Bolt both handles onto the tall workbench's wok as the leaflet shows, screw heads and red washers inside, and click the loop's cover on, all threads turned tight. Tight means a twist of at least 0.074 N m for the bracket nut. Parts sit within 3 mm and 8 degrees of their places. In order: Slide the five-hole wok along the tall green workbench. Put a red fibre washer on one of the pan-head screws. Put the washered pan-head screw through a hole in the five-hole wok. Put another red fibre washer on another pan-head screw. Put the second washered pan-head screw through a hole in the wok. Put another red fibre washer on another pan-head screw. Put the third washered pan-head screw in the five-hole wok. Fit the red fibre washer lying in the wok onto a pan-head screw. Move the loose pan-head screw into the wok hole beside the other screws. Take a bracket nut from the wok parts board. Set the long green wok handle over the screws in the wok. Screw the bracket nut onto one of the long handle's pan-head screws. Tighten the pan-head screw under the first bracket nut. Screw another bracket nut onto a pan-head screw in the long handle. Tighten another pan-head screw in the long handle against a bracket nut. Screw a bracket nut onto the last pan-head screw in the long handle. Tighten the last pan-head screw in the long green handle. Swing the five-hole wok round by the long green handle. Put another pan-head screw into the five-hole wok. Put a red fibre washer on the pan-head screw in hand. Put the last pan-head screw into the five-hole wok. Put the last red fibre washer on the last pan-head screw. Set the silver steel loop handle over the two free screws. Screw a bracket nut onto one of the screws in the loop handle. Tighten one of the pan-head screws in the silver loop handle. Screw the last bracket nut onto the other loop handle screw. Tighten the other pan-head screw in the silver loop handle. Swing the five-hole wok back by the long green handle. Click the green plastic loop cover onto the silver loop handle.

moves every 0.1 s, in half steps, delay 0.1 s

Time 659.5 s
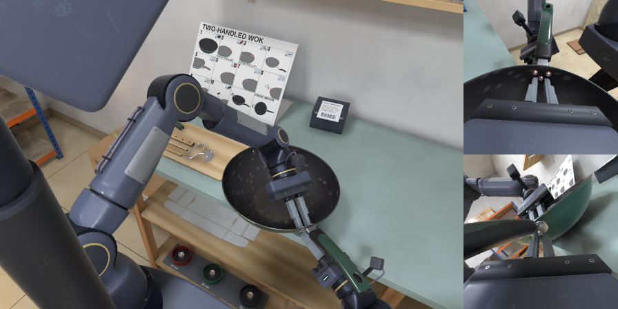C542 R542670367449489585570553548007e596622265 L542669370530555422409492459008e468588391

L496498499492492522500
hold
hold
hold
L498498498
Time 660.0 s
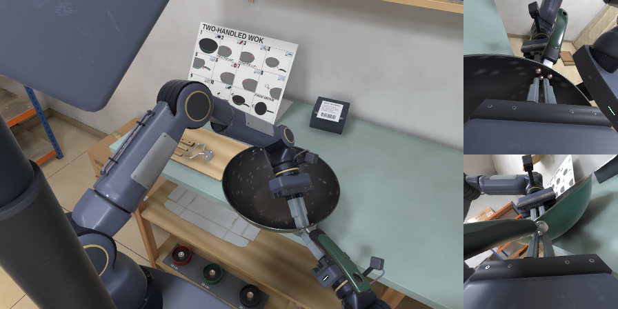C542 R542670367449489585570553548007e596622265 L541669370524554419419465453008e472589389

hold
hold
L498500498
L499500496
R495496505 L501502492
R493494507 L502504487
L502504487
L502504487500500500495
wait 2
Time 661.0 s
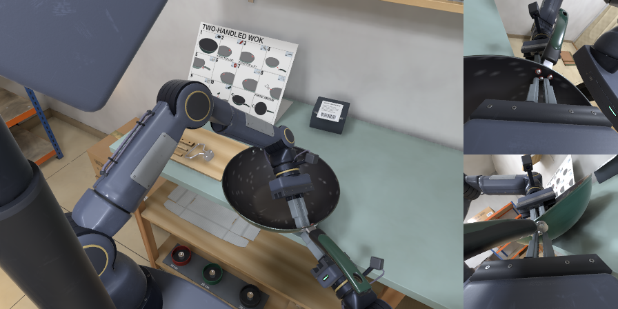C542 R542670367449490586570553548007e596622265 L542669370524554419419465452009e472589389

hold
hold
hold
R494494509506504487500 L502504489507508482500
R494494509511510472500 L503504491516516463500
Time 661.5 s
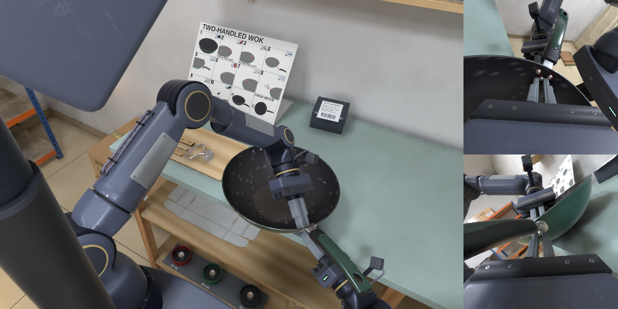C542 R542670367449490586570553548007e596622265 L542669370525554419419466453008e472589389

R494494509514514465500 L503504491518520452500
R494496509514514465500 L504504491518518454500
R493494507510508478500 L502504489513512471500
R493494507503502493500 L502504489506506487500
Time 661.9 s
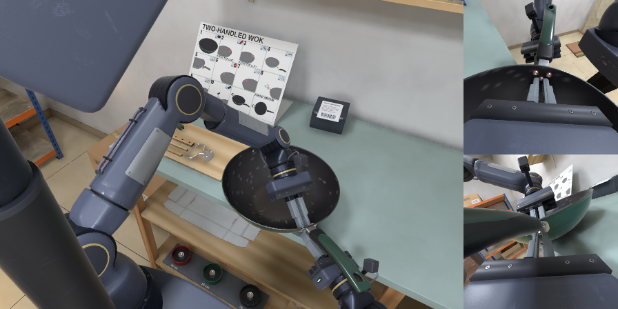C542 R542670367456493589584531544007e596625260 L542669370532555423408498461008e467588391

R491494506496494513500
R491494506490488526500
R491494506488486535500
R491492506488486535500
